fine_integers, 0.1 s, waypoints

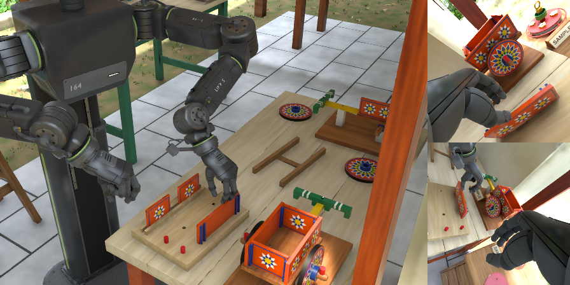R 541 -200 252, 0 0 -100, 65 76 0, 19, tips 13 23 105, 20 55 106, 6 55 106, -8 34 55, -18 33 50. L 560 58 126, 0 0 -100, -99 -17 0, 19, tips 12 -23 105, 20 -55 106, 5 -55 105, -8 -33 56, -17 -33 50. Base. Camera 1243 -571 872, -63 56 -54, 67 74 0
54133,-19986,25202,-10777,-29466,-49,1937,1258,2308,10502,2013,5520,10570,581,5490,10561,-790,3414,5517,-1826,3267,4970,55981,5814,12574,23990,-20258,-27,1922,1219,-2338,10495,2019,-5497,10551,513,-5544,10518,-798,-3349,5551,-1750,-3294,5037,0,0,0

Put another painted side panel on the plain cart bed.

54125,-19905,25201,-10820,-29456,-32,1922,1270,2259,10501,2012,5526,10569,580,5496,10559,-791,3419,5452,-1807,3245,4930,55946,5753,12095,23995,-20233,47,1979,1227,-2248,10491,2014,-5551,10548,515,-5550,10515,-805,-3370,5500,-1779,-3344,4973,-14,-40,-9
